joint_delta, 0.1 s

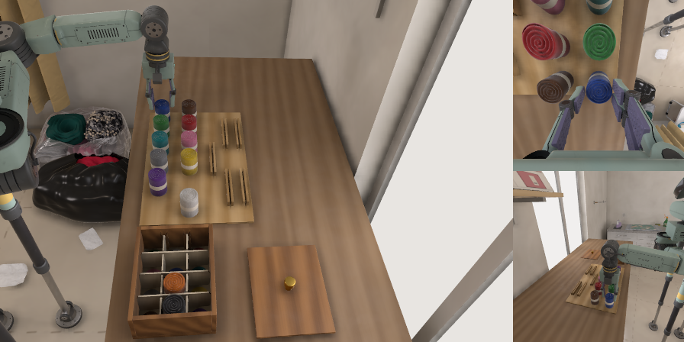R joints -105 101 79 104 77 98 90, 522 382 84, 0 0 -100, -100 0 0, 46. Torso joints 581. Base. Camera 627 -675 887, 13 68 -72, 99 -10 8

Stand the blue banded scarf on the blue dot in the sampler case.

R500500500500500500500491
